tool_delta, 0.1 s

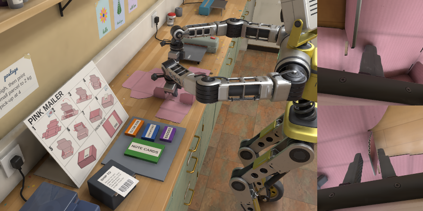R 85 816 1395, -3 100 -8, 40 8 91, 30. L 81 846 1222, 16 93 34, 38 -38 84, 0. Base. Camera 862, 0 60 80, 100 0 0

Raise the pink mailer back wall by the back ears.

R504506498491496499500 L499497508500499500501 B500500500
